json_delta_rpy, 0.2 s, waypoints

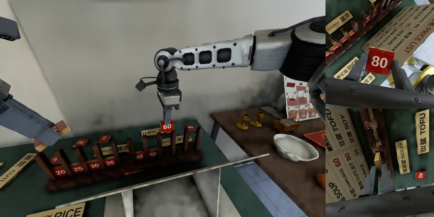R 491 -113 225, 0 0 -100, 100 1 0, 9. L 333 142 354, 15 -42 -89, -80 -58 14, 49. Base. Camera 128 -19 498, 84 -18 -51, -21 -98 0

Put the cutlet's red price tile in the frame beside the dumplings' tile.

{"right": {"position": {"x": 0.0, "y": 0.0, "z": -5.0}, "rotation": {"roll": 0.2, "pitch": 0.0, "yaw": 0.2}, "grip": 0.00}, "left": {"position": {"x": 0.1, "y": 0.1, "z": 0.0}, "grip": 0.33}}
